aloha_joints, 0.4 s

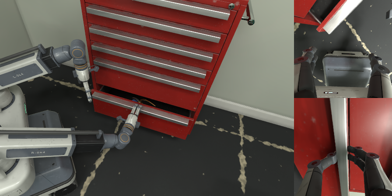R joints 9 68 106 99 -54 -113, 704 -72 178, 71 70 -11, 8 7 99, 13, tips 0 -13 144, 12 16 146, -12 16 145. L joints -15 109 21 0 -109 105, 454 63 304, 0 0 -100, 0 -100 0, 126, tips 0 75 145, 12 -74 147, -12 -74 147. Torso joints 56. Camera 346 -708 1032, 37 59 -72, 88 -46 9
[-0.259, 1.900, 0.021, 0.000, -1.901, 1.830, 1.00, 0.000, 0.075, 0.145, 0.012, -0.074, 0.147, -0.012, -0.074, 0.147, 0.149, 1.179, 0.106, 1.730, -0.935, -1.976, 0.10, 0.000, -0.013, 0.144, 0.012, 0.016, 0.146, -0.012, 0.016, 0.145, 0.056]

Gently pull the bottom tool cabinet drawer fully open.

[-0.259, 1.900, 0.021, 0.000, -1.901, 1.830, 1.00, 0.000, 0.075, 0.145, 0.012, -0.074, 0.147, -0.012, -0.074, 0.147, 0.281, 1.160, 0.068, 1.651, -1.048, -1.965, 0.00, 0.000, 0.026, 0.115, 0.012, -0.019, 0.126, -0.012, -0.019, 0.126, 0.056]
